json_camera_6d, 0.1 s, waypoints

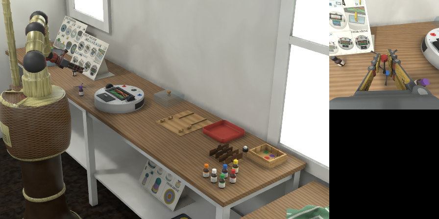R -621 -296 3612, 70 30 65, 54 36 -76, 22. Base. Camera 1400, 0 -91 -42
{"arm": {"position": [-0.621, -0.296, 3.612], "rotation": [0.464, -0.881, -0.090, 0.541, 0.362, -0.759], "gripper": 0.022}, "base": [0.000, 0.000, 0.000]}

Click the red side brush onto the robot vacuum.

{"arm": {"position": [-0.594, -0.296, 3.599], "rotation": [0.471, -0.876, -0.100, 0.526, 0.370, -0.766], "gripper": 0.000}, "base": [0.000, -0.001, 0.000]}
